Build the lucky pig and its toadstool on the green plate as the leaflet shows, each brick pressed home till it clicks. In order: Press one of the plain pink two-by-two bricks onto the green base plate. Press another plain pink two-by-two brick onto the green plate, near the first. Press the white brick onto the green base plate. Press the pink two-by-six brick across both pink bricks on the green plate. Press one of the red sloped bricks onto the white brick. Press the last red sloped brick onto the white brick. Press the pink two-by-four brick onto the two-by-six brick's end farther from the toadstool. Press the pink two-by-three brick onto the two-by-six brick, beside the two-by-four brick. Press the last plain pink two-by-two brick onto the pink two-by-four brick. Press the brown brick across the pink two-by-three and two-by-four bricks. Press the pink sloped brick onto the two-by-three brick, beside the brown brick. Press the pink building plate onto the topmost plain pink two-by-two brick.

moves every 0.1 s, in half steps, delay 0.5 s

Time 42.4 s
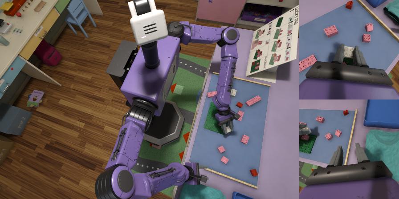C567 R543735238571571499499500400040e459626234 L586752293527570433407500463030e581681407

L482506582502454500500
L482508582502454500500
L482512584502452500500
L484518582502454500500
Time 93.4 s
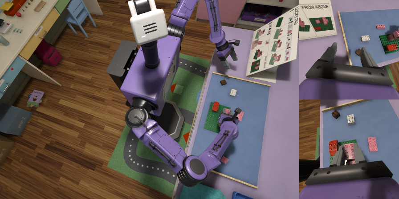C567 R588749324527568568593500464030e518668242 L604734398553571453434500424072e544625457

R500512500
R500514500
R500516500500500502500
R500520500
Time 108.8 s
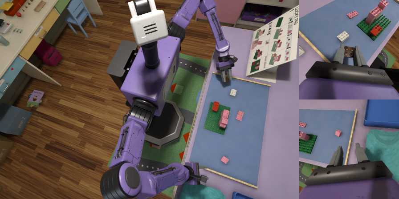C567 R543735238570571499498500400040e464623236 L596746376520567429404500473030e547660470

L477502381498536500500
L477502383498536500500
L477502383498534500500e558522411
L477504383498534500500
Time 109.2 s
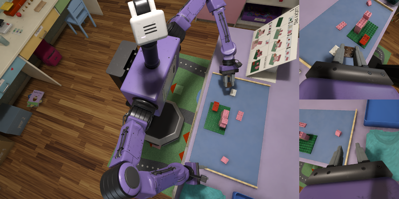C567 R543734238570571499498500400040e464622236 L593738359508568427400500490030e556652461

L479510385498534500500
L480518398498530500500
L488526426498522500500
L493530456498512500500
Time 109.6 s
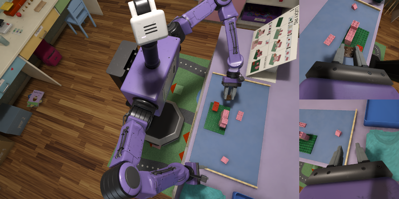C567 R543734238570571499498500400040e464622236 L589738340492568427401500510030e570653445

L500530484
L500524498500502498500
L502514502
hold
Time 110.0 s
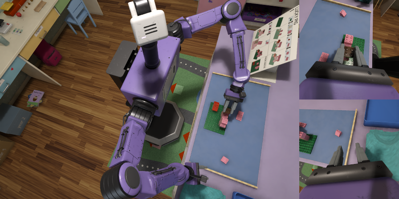C567 R543735238570571499498500400040e464622236 L584739318475567430406499533030e579658427

hold
hold
hold
hold
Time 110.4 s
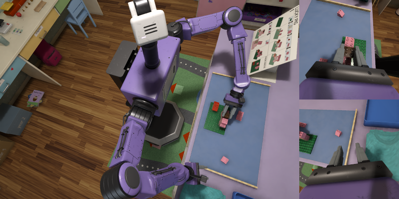C567 R543734238570571499498500400040e464623236 L584744314472567431407500537030e581663421

hold
L500502502
hold
hold
hold
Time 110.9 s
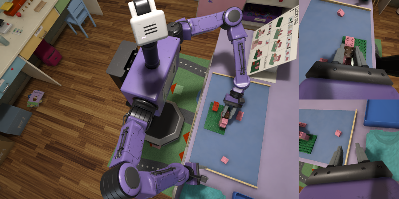C567 R543735238570571499498500400040e464623236 L584744314473567431407500537030e581663421

L498502496
L498504492
L498506492
L498508496
L500510500
L500512500
L500514500
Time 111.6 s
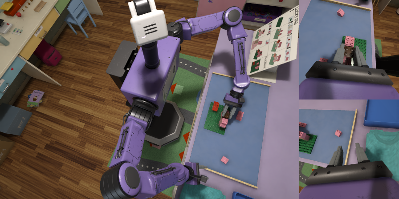C567 R543734238570571499498500400040e464623236 L584744314473567431407500537030e581663421

L500516500502500500500
L500520500
L500526500504500502500
hold
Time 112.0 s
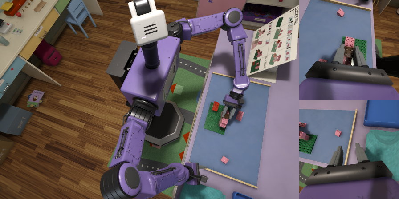C567 R543735238570571499498500400040e464623236 L583745313473567431407500537030e581664420

hold
hold
hold
L500510500502500500500
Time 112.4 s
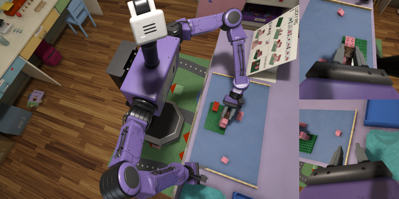C567 R543734238571571499498500400040e464623236 L583746313473567431407500537030e581664419

L500502500500500500500
L500500500e500486494
Le500470482
Le501460472
Le499456470
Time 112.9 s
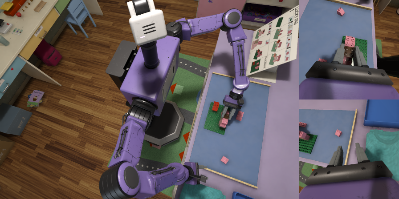C567 R543734238571571499498500400040e464623236 L583747313473567431407500537030e582665419

Le497456468
Le495456466
Le493456466
Le493460464
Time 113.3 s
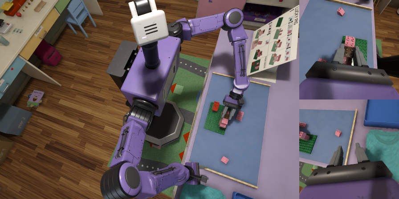C567 R543735238570571499498500400040e464623236 L583746313473567431407500537030e582663418

Le491462462
L500502500500500500518e489462460
Le491470468
hold
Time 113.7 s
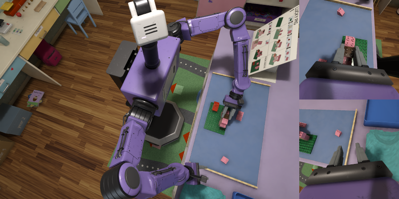C567 R543735238570571499498500400040e464623236 L583746313473567431407500537030e581655412

L500504500
L500504502
L500488502
L500462500
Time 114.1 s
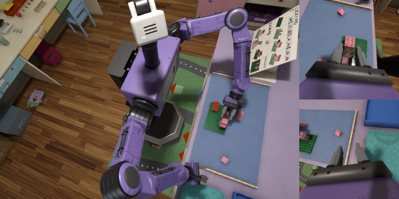C567 R543735238570571499498500400040e464623236 L583746313473567431407500537048e580649405

L498444484500490500500
L497442462500478500500
L495458442500468500500
L496478430500462500500
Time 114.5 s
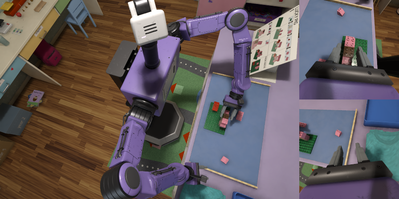C567 R543735238570571499498500400040e464622236 L583746313473567431407500537048e579647403

L496494426500460500500
L496500426500458500500
L498502426500458500500
L496502426500456500500
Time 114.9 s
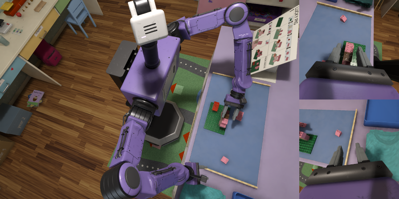C567 R543734238570571499498500400040e464622236 L583738310477567430405500531048e577641404

L498502426498456500500
L498502428498456500500
L498500428498458500500
L496500426500458498500
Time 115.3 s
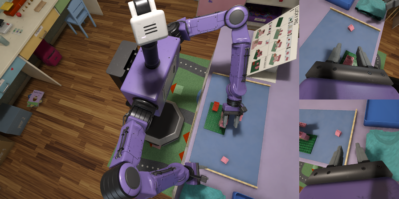C567 R543735238570571499498500400040e464622236 L583735296497567426400500504048e577642400

L496502426500458498500
L496502426500456498500
L496502426498456500500
L496504426498456500500
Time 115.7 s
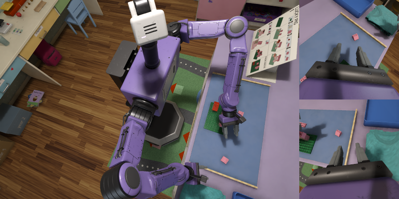C567 R543734238570571499498500400040e464622236 L582735282517567428403499477048e579653394

L496520428500458500500
L496540430500460498500
L495570442500466498500e436584423
L495594458498476498500e445612447
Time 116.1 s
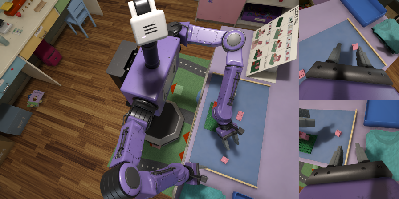C567 R543735238570571499498500400040e464622236 L581735269535568435412500452048e576658380

L499598478498484500500e459614475
L500580492e470584489
L502548498e482546494
L500524500500500498500e492518498
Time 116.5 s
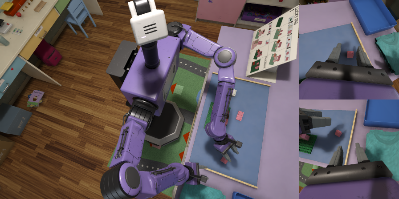C567 R543734238570571499498500400040e464622236 L581739256551568446427500431048e566664362

hold
hold
hold
hold
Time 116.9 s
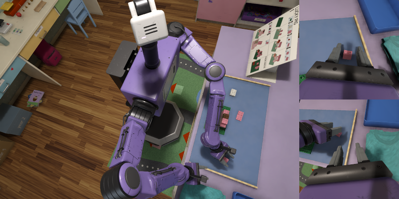C567 R543734238570571499498500400040e464622236 L580754252555567451434499425048e557683355

Le502512504
Le504530514
Le502544520
Le498550520
L502504500e492550520
